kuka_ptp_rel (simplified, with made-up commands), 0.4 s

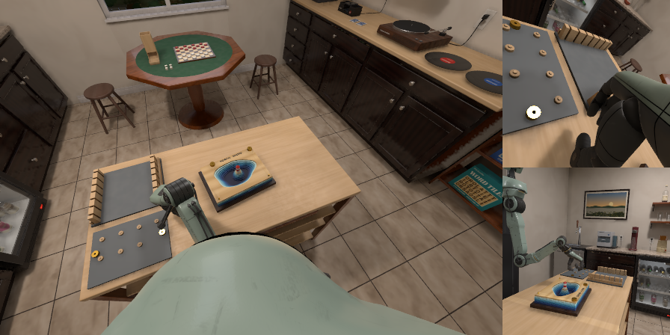R joints -26 3 122 15 -91 -24, 468 266 70, 3 -2 -100, 59 81 0, 19, tips 22 30 128, 23 83 131, 8 52 90, -13 49 80. Torso joints 625. Base. Camera 103 -11 796, 59 -9 -80, -15 -99 0

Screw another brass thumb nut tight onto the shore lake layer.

PTP_REL {A1 -7.54, A2 -4.30, A3 0.74, A4 -2.56, A5 4.50, A6 5.06}
GRIP(19.1)
